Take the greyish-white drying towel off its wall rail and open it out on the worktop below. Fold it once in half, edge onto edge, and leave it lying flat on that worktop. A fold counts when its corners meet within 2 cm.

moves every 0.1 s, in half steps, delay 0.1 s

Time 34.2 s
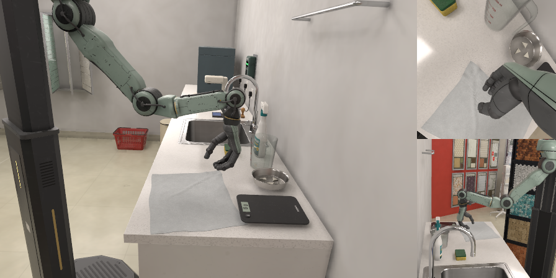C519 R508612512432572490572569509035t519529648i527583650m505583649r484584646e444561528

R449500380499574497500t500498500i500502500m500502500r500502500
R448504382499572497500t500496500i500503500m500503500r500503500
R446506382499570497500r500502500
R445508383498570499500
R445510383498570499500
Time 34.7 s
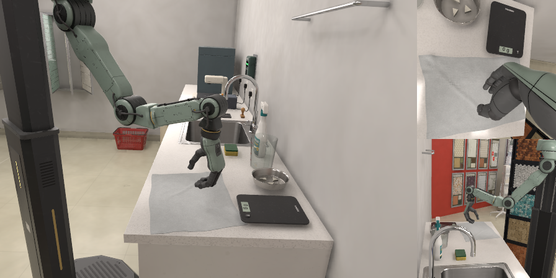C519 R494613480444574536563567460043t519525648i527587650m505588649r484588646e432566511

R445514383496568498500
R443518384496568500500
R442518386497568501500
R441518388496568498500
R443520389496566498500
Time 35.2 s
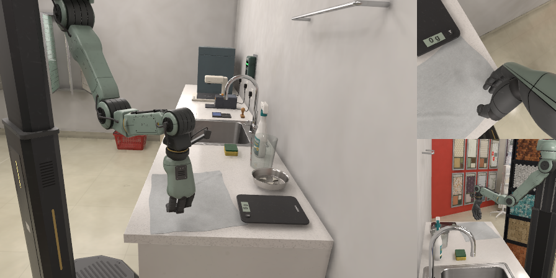C519 R480618450479575562524566429044t519525648i527587650m505588649r484588646e422566496

R446522397498560499500
R458534419504540502500
R472546447508520501500
R489552474509506499500
R499550493509500499500
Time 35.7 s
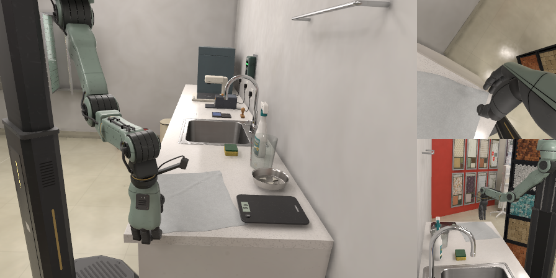C519 R470627428505572569495570428044t519525648i527587650m505588649r484588646e415560482

R500538500506500500500
R502522501504500500500
R502510501
R500502500
hold
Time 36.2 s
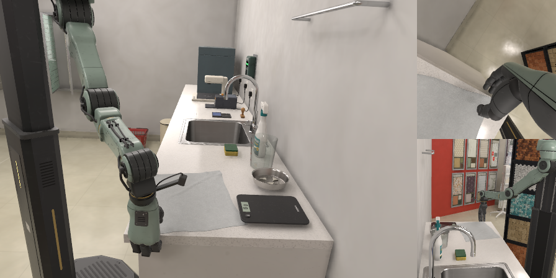C519 R470634428505568573495574432044t519525648i527587650m505588649r484588646e417554476

hold
R499504502
R497510501
R497516501
R497520501
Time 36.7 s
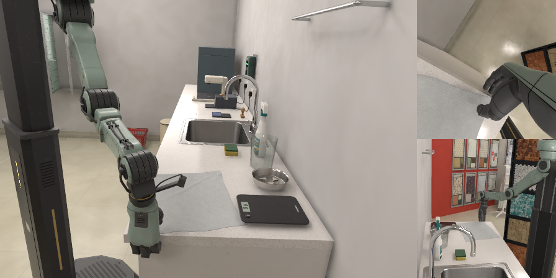C519 R469636428505568573495573432044t519525648i527587650m505588649r484588646e417554477

R497518501
R497512501
hold
R498502499
hold
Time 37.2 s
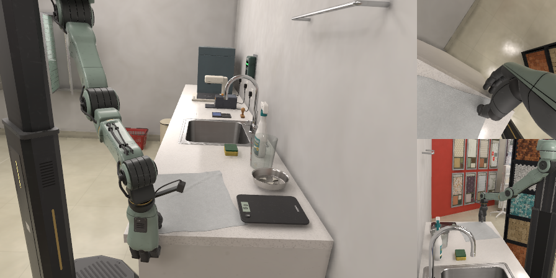C519 R469639428505568573495573432044t519525648i527587650m505588649r484588646e417553476

hold
R500502500
R500506500
hold
hold
R497500501t500502500i500499500m500499500r500498500
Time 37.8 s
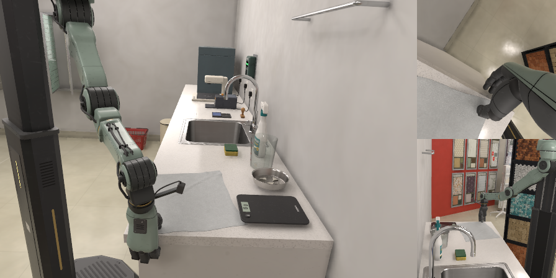C519 R469640428505568573495573432045t519523648i527587650m505588649r484588646e418553475

R492500499i500500501m500500501r500496500
R486498496t501507500i500498500m500499500r500495500
R482496497t500504500i500498500m500498500r500498500
R477496497t500505500i500495500m500495500r500497500
R476496496t500505500i500495500m500495500r500496500
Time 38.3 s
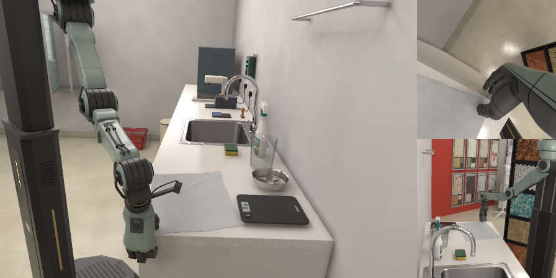C519 R466639427505568573495573432041t520526649i527586650m505587650r484584646e416555476

R476496496i500495500m500495500r500495500
R477496497t500504500i500494500m500495500r500495500
R478496495t500505500i500495500m500495500r500496500
R478496495t499505500i500495500m500495500r500496500
R480496496t499505500i500496500m500495500r500496500
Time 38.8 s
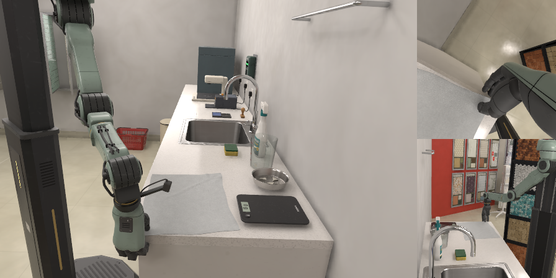C519 R460638426505568573495573432028t520531649i527578650m505579650r484577646e411558478

R486496496t499505500i500497500m500496500
R493498497t500506500r500499500
Rt500505499i500497500r500496500
R500500500t500503499i500499500r500500499
Rt500504499r500501500
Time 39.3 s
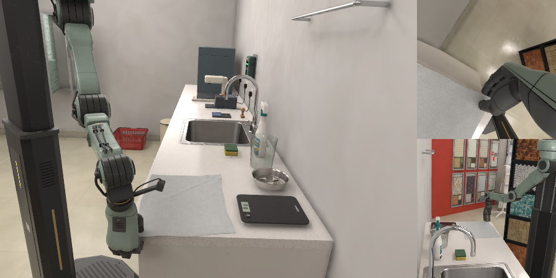C519 R456637425505568573495573432018t519536649i527573650m505573650r484573646e410559478

Ri500499500m500498500r500501500
R501500498503500499500m500499500r500497500
R500500496507500499500t501507498i500496499m500499499r500493500
R499500491509500499500t500504500i500498500m500497500r500498500
R499498491509500499500t500505500i500497500m500496500r500498500
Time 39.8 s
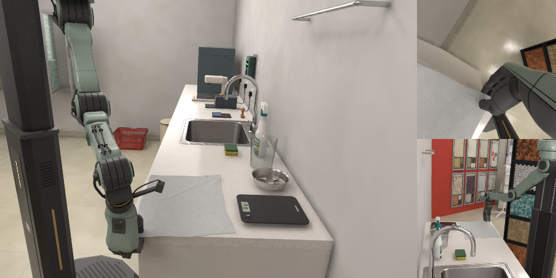C519 R457637425506565576495576435013t520539648i527570650m505572649r484569645e410557476

R502492496t500499500i500496500r500496500
R502488501i500495500m500495500
Ri500495500m500495500r500495500
R499496502i500495500m500495500r500495500
R500494500i500495500m500495500r500495500
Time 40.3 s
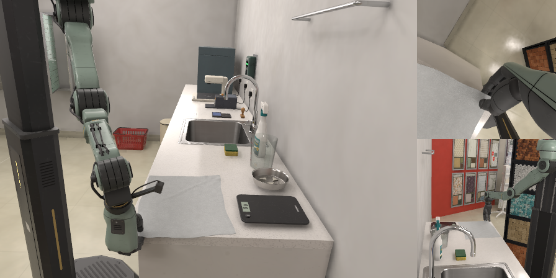C519 R457635424506563577496578437007t520538648i527564650m505565650r484564646e411554472

R500488500i500495499m500500499r500495500
R500480504t500505499i500497499m500498499
R499476508t500508499i500497499m500498499
R500484506t501509498i500498499
Rt501508498m500498499
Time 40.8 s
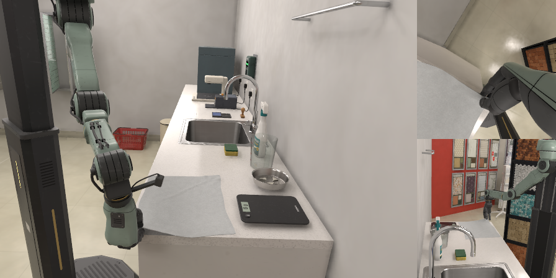C519 R457631425506563577495577437000t519542648i527560650m505562649r484558646e410556474

Rt501508498i499495498m500497499
Rt501509498i499494498
Ri499493498
Rt501510497i500492497m500498500
Rt502511497i500491497
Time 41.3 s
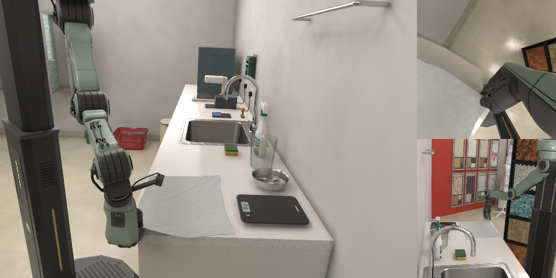C519 R457631425506563577496578437000t519544648i527561650m505559648r484558646e410556474

R499492502491500501500
R498484504482502501500m501498499
R498480510477504503500t502511496i498490496m501497499
R497478512472504504500
R499478513471502503500
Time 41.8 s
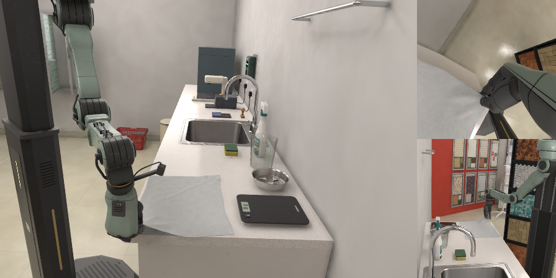C519 R456628425506574567493568427000t519545648i527560650m506558649r484558646e408564482

R500478511472502504500t502511497
R499476513468504504500
R501472518461506505500
R503470523456506507500
R506468531449506509500
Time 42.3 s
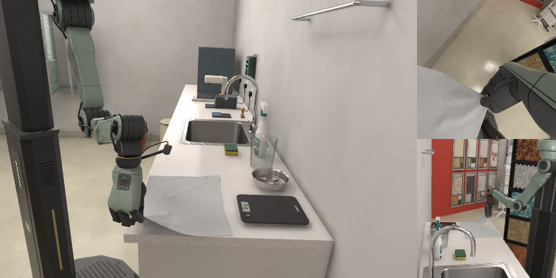C519 R456622428505592539488540409000t519545648i527560650m506558649r484558646e404575499

R511468540441506510500
R519472547439508511500
R526478552439508511500
R533482562443506511500
R541486572450502509500
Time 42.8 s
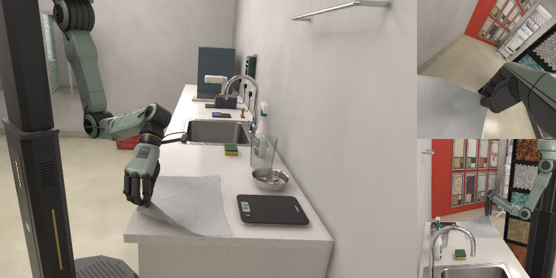C519 R461614438496599485480485403000t519545648i527560650m506558649r484558646e397584523

R551490585465498507500
R559496597481494505500
R563504603490492502500
R564510605493490501500
R559514607493490501500
